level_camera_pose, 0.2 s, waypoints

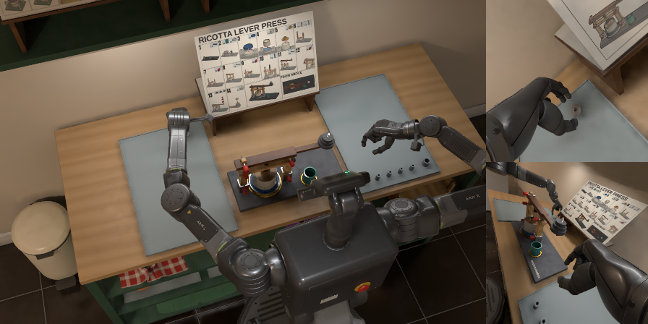R 442 1528 975, -36 93 -12, -82 -25 51, 15, tips 15 26 124, 15 69 125, 7 43 74, -10 41 66, -22 39 60. L -199 1656 1133, 0 100 0, 17 0 -99, 45, tips 15 -17 124, 24 -77 126, 6 -76 126, -10 -41 66, -22 -39 59. Base. Camera 1708, 1 86 51, 100 -1 0
R611882494464593488418475551015t500500500i500500500m500500500r500500500l500500500 L450914533500600500517500401045t500500500i500500500m500500500r500500500l500500500 B500500500

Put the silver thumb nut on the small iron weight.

R611882494464593488418475552016r500500499 L451920533499600500517500401045t500501500r500500499
